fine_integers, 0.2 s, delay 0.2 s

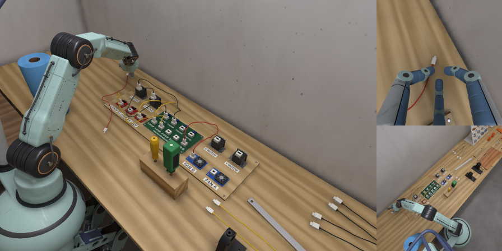R 597 326 927, 35 56 -75, 67 -71 -22, 23, tips 0 -19 146, 17 10 146, -17 10 146. Base. Camera -101 -732 1679, 55 48 -69, 68 -73 4
59677,32603,92685,-24361,-8513,-7666,2253,0,-1914,14638,1653,971,14620,-1695,960,14645,0,0,0

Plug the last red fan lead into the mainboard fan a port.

59513,32978,92619,-24270,-6375,-7201,2229,0,-1851,14669,1658,984,14616,-1720,922,14657,1,-14,1
